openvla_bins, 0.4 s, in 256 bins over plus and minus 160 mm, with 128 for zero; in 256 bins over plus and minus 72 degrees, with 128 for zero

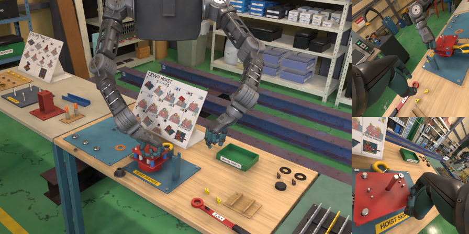R -100 174 1514, -2 89 46, 99 -3 10, 6, tips 18 31 106, 18 61 107, 6 43 73, -10 40 65. L 153 106 1383, -2 88 47, 93 -16 34, 17, tips 15 -25 125, 15 -70 125, 6 -43 74, -10 -40 66. Base. Camera 947, 2 -89 -46

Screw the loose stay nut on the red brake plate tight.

127 127 129 127 187 159 0 128 131 127 129 125 127 128 128 126 128 128 126 128 128 128 128 128 128 44 128 128 128 128 128 128 128 128 128 128 128 128 128 128 128
